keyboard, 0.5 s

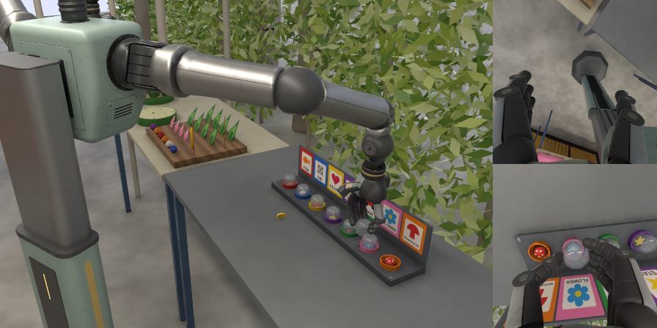R 307 673 1040, -3 100 4, -43 -5 90, 37, tips 0 -26 145, 23 20 146, 0 29 147, -23 21 146. L -495 320 1503, 0 100 -1, 83 -1 -56, 126, tips 0 76 145, 23 -74 147, 0 -74 147, -23 -74 147. Base. Camera 780, -1 43 90, 100 2 0

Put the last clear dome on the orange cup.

R> d54 f26 s63 x15
